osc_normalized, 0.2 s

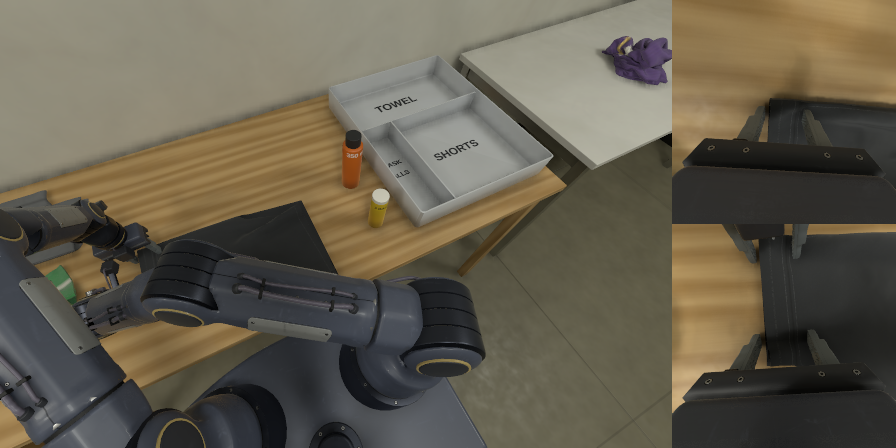R 449 289 18, 47 -7 -88, 1 -100 8, 66. L 579 295 17, 9 -9 -99, 0 -100 9, 53. Base. Head -25 59. Camera 34 -26 775, 47 -22 -86, -42 -91 0

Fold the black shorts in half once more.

[0.001, -0.016, 0.000, -0.013, 0.005, 0.003, 0.16, -0.003, -0.019, -0.001, -0.019, 0.007, -0.002, 0.16, 0.000, 0.000, 0.000, 0.000, 0.000]
